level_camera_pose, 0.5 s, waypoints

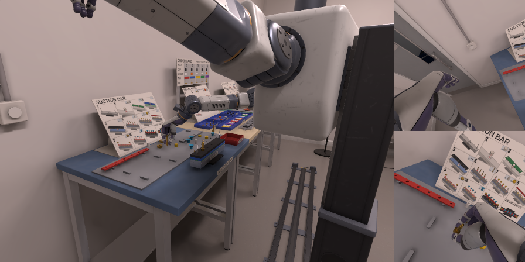R -140 342 982, -12 97 -21, -87 0 49, 3, tips 15 35 125, 16 61 126, 7 44 63, -10 42 56, -22 41 51. L -184 -120 509, 0 100 0, 98 0 -20, 96, tips 15 12 123, 21 -106 124, 4 -106 125, -13 -107 122, -28 -104 102. Base. Camera 1257, 0 28 96, 100 -1 0
R465586496488597479413500549003t500500500i500500500m500500500r500500500l500500500 L454470377500600500598500480096t500500500i500500500m500500500r500500500l500500500 B500500500

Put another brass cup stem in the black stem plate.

R492580485488597478412500548000t501509497i502490497m500501499r499501500l500501500
